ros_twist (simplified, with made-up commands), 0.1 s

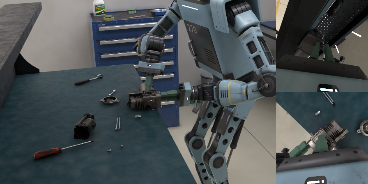R 411 125 91, 32 30 -90, 72 -70 2, 0. L 353 163 61, 97 -23 0, 11 45 88, 18. Base. Camera 959 1721 697, -28 -90 -34, -95 32 -5

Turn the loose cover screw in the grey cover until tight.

right_twist: {linear: {x: 0.000, y: 0.000, z: 0.000}, angular: {x: 0.00, y: 0.00, z: 0.00}}
right_gripper: {position: 0.000}
left_twist: {linear: {x: 0.000, y: 0.000, z: 0.000}, angular: {x: -2.16, y: 0.49, z: -0.01}}
left_gripper: {position: 0.018}
cmd_vel: {linear: {x: 0.000, y: 0.000}, angular: {z: 0.00}}
